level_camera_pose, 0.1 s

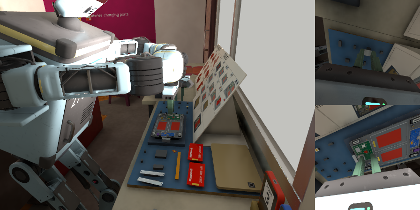R 44 384 810, 0 100 0, -27 0 -96, 19. L 101 415 1026, 0 100 0, 99 0 -15, 21. Base. Camera 460, -2 40 92, 100 4 0
R511596452500600500473500404019 L525604507500600500599500485021 B500500500

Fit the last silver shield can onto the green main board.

R511594440500600500457500410021 L524600499500600500599500485018
